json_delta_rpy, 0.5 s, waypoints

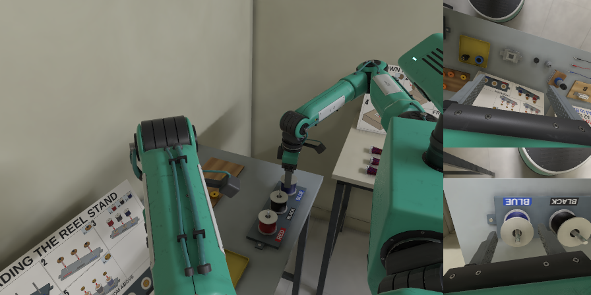R 394 -327 879, 1 1 -100, -9 100 1, 72. L 465 285 1168, 0 0 -100, 0 100 0, 110. Base. Camera 228 643 1644, 33 -77 -55, -93 -37 -3

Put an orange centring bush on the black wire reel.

{"right": {"position": {"x": 73.9, "y": 47.0, "z": 30.5}, "rotation": {"roll": 0.0, "pitch": -0.1, "yaw": 0.0}, "grip": 0.42}, "left": {"position": {"x": 0.0, "y": 0.1, "z": 0.1}, "rotation": {"roll": 0.0, "pitch": -0.1, "yaw": 0.0}}}
